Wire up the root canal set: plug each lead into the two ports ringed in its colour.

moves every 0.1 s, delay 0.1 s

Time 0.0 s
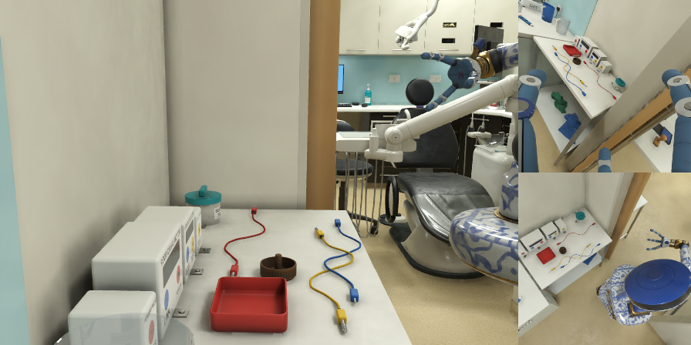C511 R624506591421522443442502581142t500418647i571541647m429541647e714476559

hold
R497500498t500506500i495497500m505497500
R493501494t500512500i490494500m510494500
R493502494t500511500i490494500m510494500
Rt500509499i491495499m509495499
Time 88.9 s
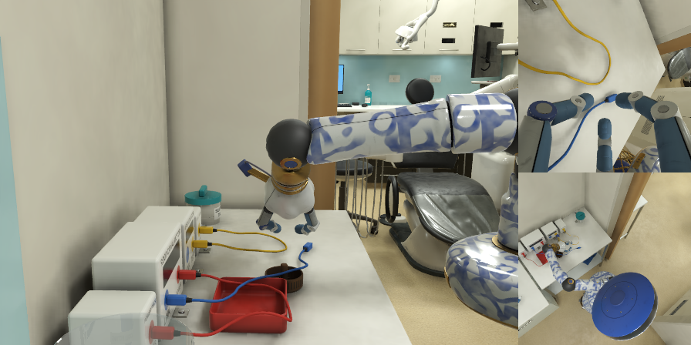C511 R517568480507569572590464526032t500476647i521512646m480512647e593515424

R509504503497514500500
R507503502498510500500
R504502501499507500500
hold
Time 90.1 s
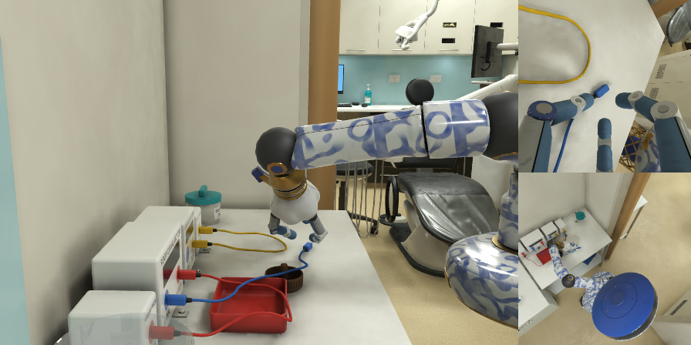C511 R525575488524572565594465504031t500477647i521512646m480512647e587517427

R505516513
R503514507500500500500
R501510504
R501506502
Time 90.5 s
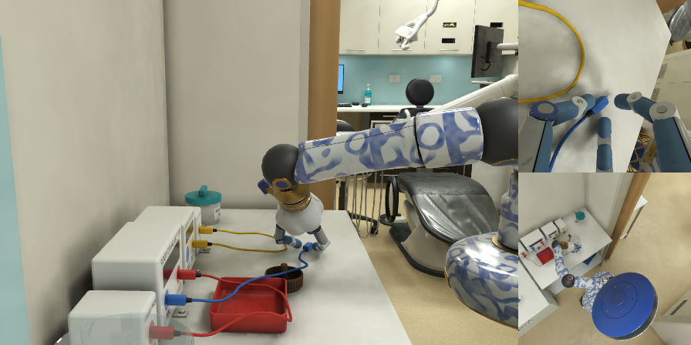C511 R527583494524572565594465504028t500478647i519511646m481511647e587519427

R501504501
hold
R501503501
Rt500497502
Rt500496502
R500502501m498500501
R499502502t500499502i499499501m501498501
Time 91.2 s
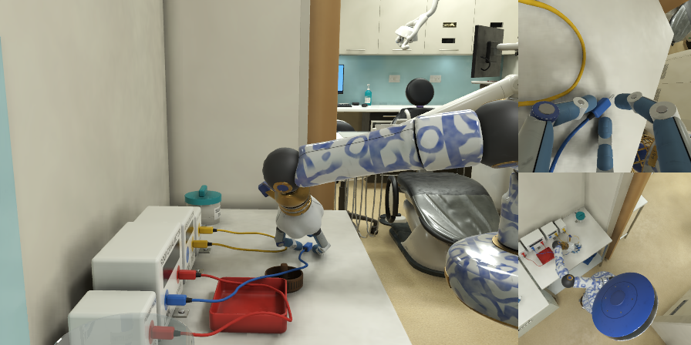C511 R527583495524572565594466504026t500480646i519511646m482511646e587519427

Rt500503501i497498500m503497500
Rt500503501i496498500m504497500
Rt500504501i495497500m504497500
Rt500503501m504497500
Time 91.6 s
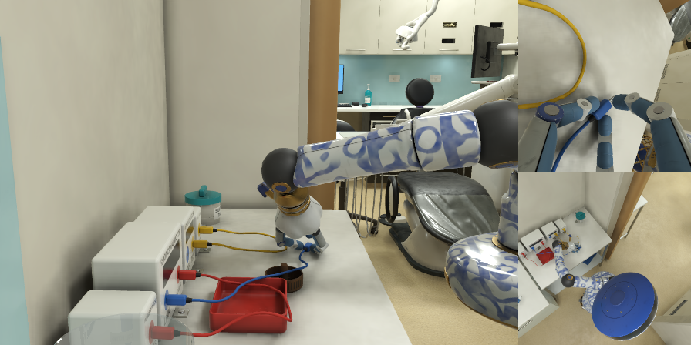C511 R527584495524572565594465504019t500485646i517510647m485509646e586519427

Rt500499500i496497500m500499500
Rt500498500i495497500
Ri495497500
Ri495497500
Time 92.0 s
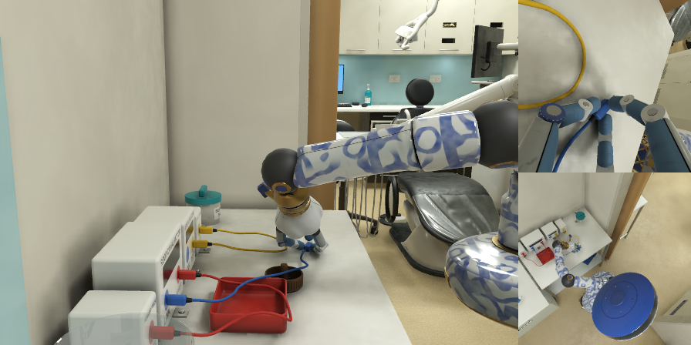C511 R527584495524572565594465504013t500486646i512507647m486509647e586520427

Ri495497500
Ri495497500
Rt500499500i498499499m501498499
Rt500503499i494497496m506496497
Rt500505498i492496495m508495496
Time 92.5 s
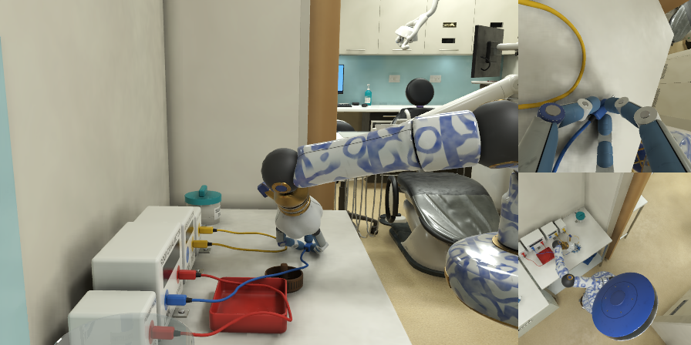C511 R527584495524572565594465504011t500485646i508504648m486509647e586520427

R500500500
R500497499m506496497
R500493499t500505498i492496495m507495496
R500488500t500506497m508494495
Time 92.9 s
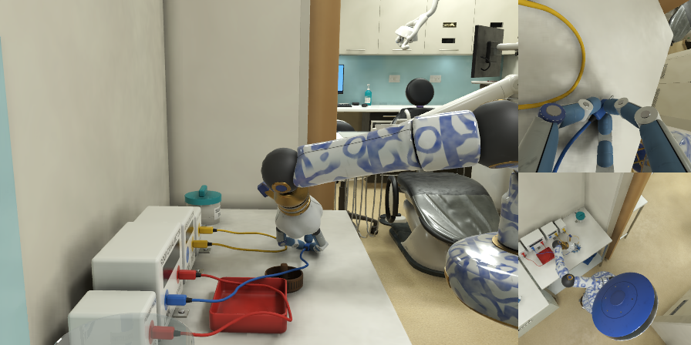C511 R527583495524572565594465504008t500486646i505503646m487508646e586519427

R500486500t500505498i498499499m507495496
R500488500i500499500
R500491500m506494497
R500495501
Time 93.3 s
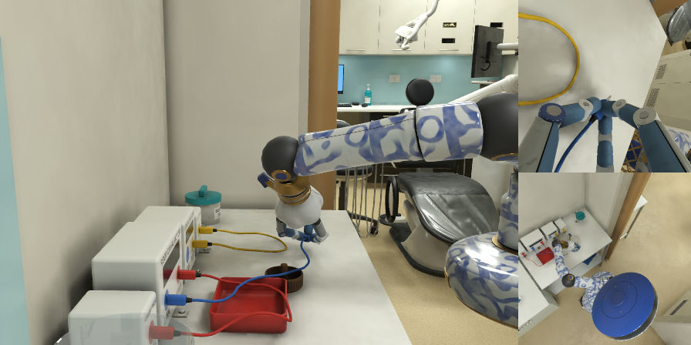C511 R527578495524572565594465504006t500486646i504502645m488508646e587517428

hold
hold
hold
R498496498500498500500
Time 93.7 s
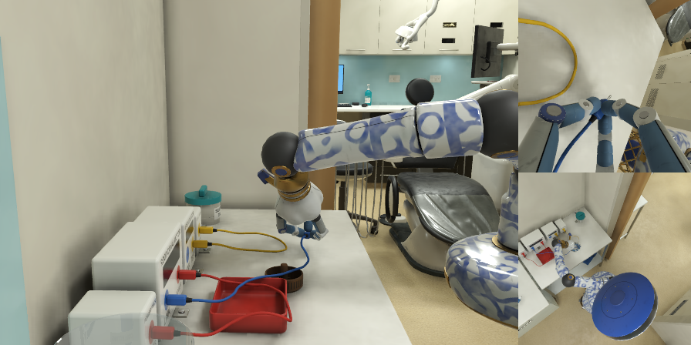C511 R527577495524572565594465504006t500486646i504502645m488508646e587516428

R497491496501494499500t500506497m506493496
R494485493501490499500
R492481490501487500500
R490479489502484500500
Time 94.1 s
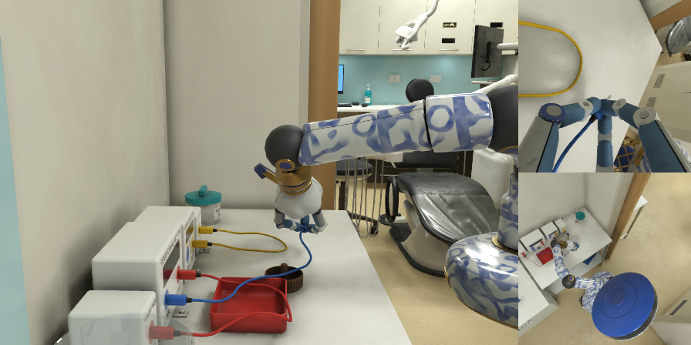C511 R525572493518571568592464514006t500486646i504502645m488508646e589514427

R489479488502481500500m506492495
R489481488502481500500
R489484488503481500500i500500501
R488487487503481501500
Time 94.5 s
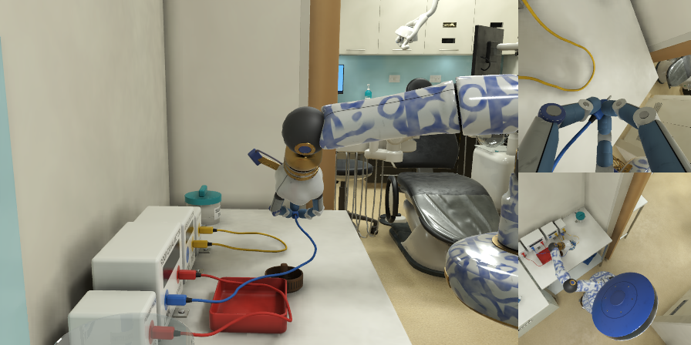C511 R520564488498569572585463537006t500486646i504502645m487507646e597508424

R488488487502481501500
R489490488502482500500
R489491489502481501500
R488493488502481501500
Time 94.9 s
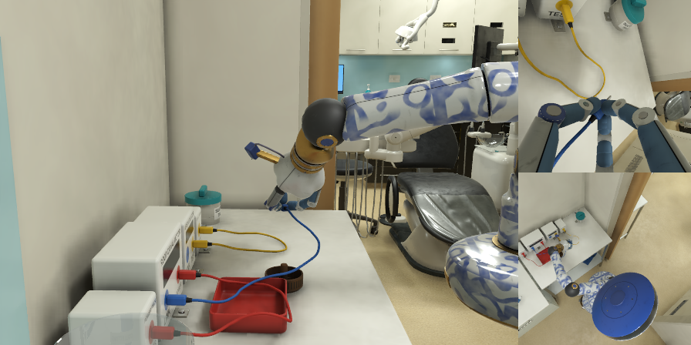C511 R514559483477567571572462558006t500486646i504502645m487507646e605503422

R489494488502482501500
R488497488502481501500
R489499488501481501500
R489500489501481502500t499507496i500500499m507492495
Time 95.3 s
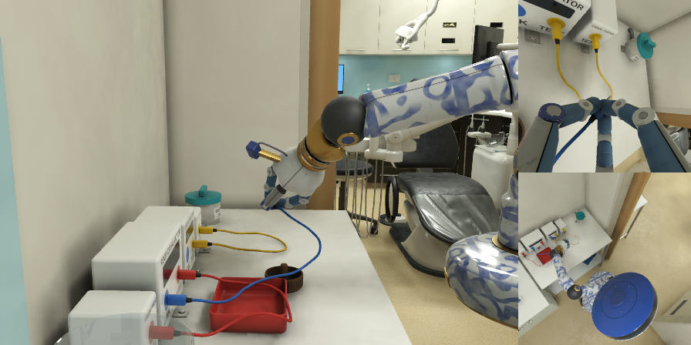C511 R508557477457564563553461575006t500486646i504502645m487507646e611498422

R488501489502481502500t499507497
R488503489502481502500
R488505489501481502500
R488506489500481502500t499507496m508492495
